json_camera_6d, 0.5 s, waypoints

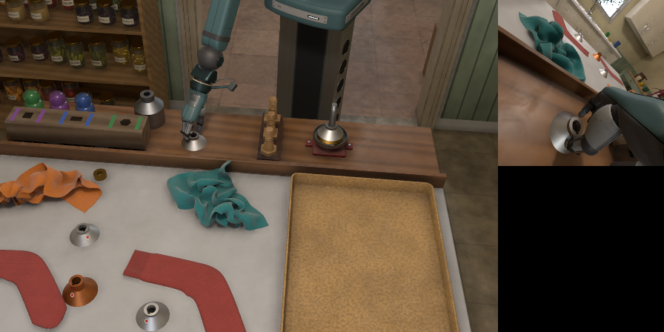R -169 -98 1712, -7 69 72, -49 60 -63, 28, tips 15 17 124, 15 77 125, 6 44 74. Base. Camera 1163, 0 -72 -70
{"arm": {"position": [-0.169, -0.098, 1.712], "rotation": [0.867, 0.398, -0.300, -0.493, 0.604, -0.626], "gripper": 0.028, "thumb": [0.015, 0.017, 0.124], "index": [0.015, 0.077, 0.125], "middle": [0.006, 0.044, 0.074]}, "base": [0.000, 0.000, 0.000]}

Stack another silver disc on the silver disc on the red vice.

{"arm": {"position": [-0.167, -0.097, 1.712], "rotation": [0.928, 0.352, 0.121, -0.168, 0.686, -0.708], "gripper": 0.028, "thumb": [0.015, 0.017, 0.124], "index": [0.015, 0.077, 0.125], "middle": [0.006, 0.044, 0.074]}, "base": [0.000, 0.000, 0.000]}
